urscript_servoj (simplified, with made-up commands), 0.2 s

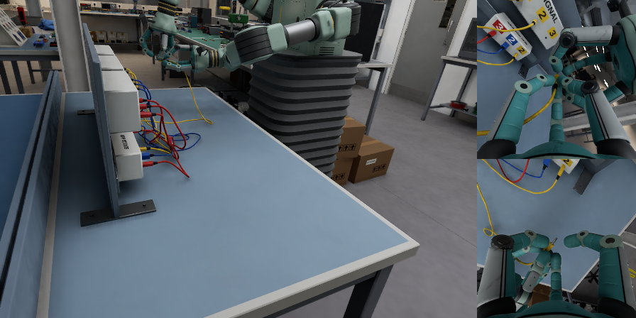R joints 113 13 -118 82 -99 79 -50, 602 -63 192, 24 -2 -97, 2 -100 2, 27, tips 0 -21 132, 18 11 132, -20 10 133. L joints 79 11 -110 116 25 -117 -36, 572 -52 189, 98 -21 -7, 6 -2 100, 4, tips 0 9 147, 9 -6 146, -9 -4 146. Torso joints 400. Base. Camera 839 1050 384, -42 -79 -46, -90 43 8
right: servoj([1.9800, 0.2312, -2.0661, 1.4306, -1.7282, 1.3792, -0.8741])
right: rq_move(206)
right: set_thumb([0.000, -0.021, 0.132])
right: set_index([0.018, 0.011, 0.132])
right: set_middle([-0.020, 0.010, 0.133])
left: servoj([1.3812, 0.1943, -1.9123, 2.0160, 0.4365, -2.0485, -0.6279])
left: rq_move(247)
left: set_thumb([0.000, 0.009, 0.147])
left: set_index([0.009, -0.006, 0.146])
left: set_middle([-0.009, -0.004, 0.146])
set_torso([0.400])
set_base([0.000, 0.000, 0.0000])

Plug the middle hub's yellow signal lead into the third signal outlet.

right: servoj([2.0205, 0.2664, -2.0645, 1.4338, -1.7067, 1.4097, -0.9290])
right: rq_move(208)
right: set_index([0.019, 0.011, 0.132])
right: set_middle([-0.019, 0.010, 0.133])
left: servoj([1.3805, 0.1933, -1.9118, 2.0160, 0.4374, -2.0497, -0.6279])
left: rq_move(255)
left: set_thumb([0.000, -0.001, 0.141])
left: set_index([-0.003, 0.002, 0.139])
left: set_middle([0.003, 0.004, 0.139])
set_base([0.000, 0.000, -0.0001])
